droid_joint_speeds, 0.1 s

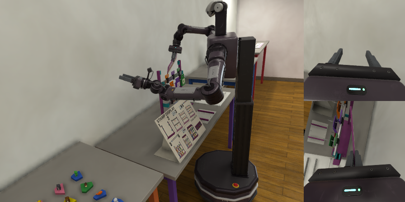R joints -35 104 55 117 -73 29 45, 449 -259 418, 21 42 -88, 97 0 23, 4. L joints -3 66 -15 112 42 -14 40, 604 416 482, 92 14 37, 22 -96 -17, 74. Torso joints 784. Base. Camera 51 1469 800, 32 -86 -39, -95 -30 -11

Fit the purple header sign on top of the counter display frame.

[0.00, 0.56, 0.24, 0.05, 0.27, 0.33, 0.99, 1.00, 0.00, 0.00, 0.00, 0.00, 0.00, 0.00, 0.00, 0.33, 0.000, 0.000, 0.000, 0.00]
